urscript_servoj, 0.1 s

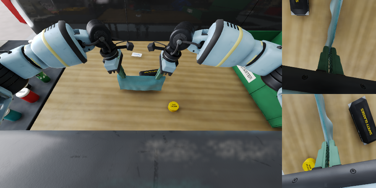R joints 107 32 -86 98 -90 79 -23, 510 -86 134, 2 24 -97, 100 -4 1, 4. L joints 103 31 -79 95 -92 84 -30, 516 91 136, 0 -24 -97, -100 5 -1, 4. Torso joints 441. Base. Head 0 58. Camera 164 0 518, 53 0 -85, 0 -100 0
servoj([1.8707, 0.5573, -1.5003, 1.7018, -1.5676, 1.3704, -0.3948]) # right
rq_move(246) # right
servoj([1.7926, 0.5479, -1.3846, 1.6628, -1.5989, 1.4588, -0.5269]) # left
rq_move(245) # left
set_torso([0.441])
set_base([0.000, 0.000, 0.0000])
set_head([0.0020, 1.0100])

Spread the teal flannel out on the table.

servoj([1.8506, 0.5869, -1.5200, 1.7871, -1.6479, 1.3243, -0.3397]) # right
rq_move(255) # right
servoj([1.7689, 0.5767, -1.4013, 1.7422, -1.6622, 1.4161, -0.4829]) # left
rq_move(255) # left
